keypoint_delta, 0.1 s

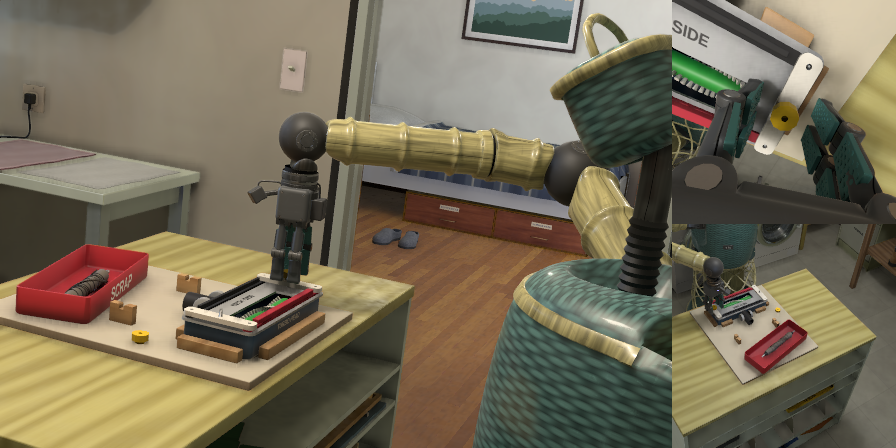R -25 479 1765, 0 100 -1, 20 1 98, 51. Camera 575, 3 22 98, 99 -11 0

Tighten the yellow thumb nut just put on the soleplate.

R500500500508501540492500462
